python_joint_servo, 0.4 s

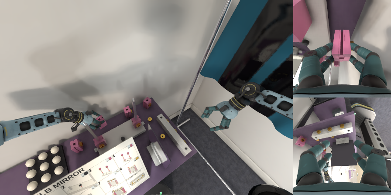R joints 47 74 -69 90 -70 73 -9, 403 -330 979, -14 49 -86, -97 -26 1, 57, tips 18 -37 131, 19 37 131, -19 36 131, -19 -36 131. L joints 61 56 -105 80 -73 24 43, 499 273 857, 31 -40 -87, 80 61 0, 33, tips 19 24 130, 19 -26 131, -19 -25 131, -19 24 131. Torso joints 854. Base. Head -2 52. Camera 129 -3 1547, 61 -3 -79, -4 -100 0
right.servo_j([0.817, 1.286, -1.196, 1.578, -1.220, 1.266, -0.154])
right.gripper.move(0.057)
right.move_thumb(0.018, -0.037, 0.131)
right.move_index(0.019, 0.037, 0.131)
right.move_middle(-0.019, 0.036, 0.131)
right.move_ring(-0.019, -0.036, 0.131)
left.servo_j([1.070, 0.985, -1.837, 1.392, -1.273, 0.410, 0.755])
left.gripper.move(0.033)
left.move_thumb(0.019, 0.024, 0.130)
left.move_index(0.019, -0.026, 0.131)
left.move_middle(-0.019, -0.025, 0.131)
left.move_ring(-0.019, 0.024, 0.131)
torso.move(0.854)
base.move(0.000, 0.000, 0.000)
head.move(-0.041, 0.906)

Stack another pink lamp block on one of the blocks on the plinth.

right.servo_j([0.817, 1.286, -1.196, 1.579, -1.220, 1.265, -0.154])
left.servo_j([1.179, 1.277, -1.847, 1.655, -1.335, 0.543, 0.676])
left.gripper.move(0.018)
left.move_thumb(0.019, 0.003, 0.122)
left.move_index(0.019, 0.007, 0.117)
left.move_middle(-0.019, 0.006, 0.117)
left.move_ring(-0.019, -0.007, 0.117)
